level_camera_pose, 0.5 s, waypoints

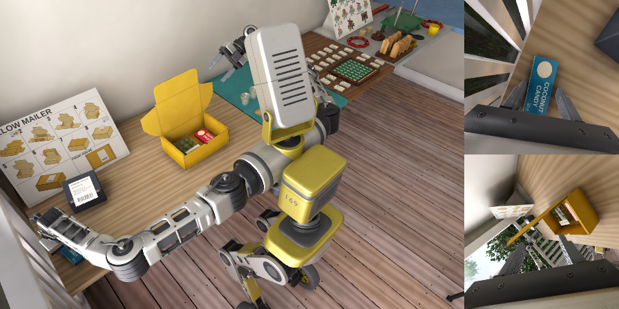R -68 729 1167, -66 53 -54, 63 78 0, 66. L -544 961 513, -21 97 16, 61 0 80, 58. Base. Camera 1773, -1 72 69, 100 1 0
R483682542434553446563578500066 L364740378479597516561500580058 B500500500

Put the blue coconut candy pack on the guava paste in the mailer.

L364744378479597516560500580052
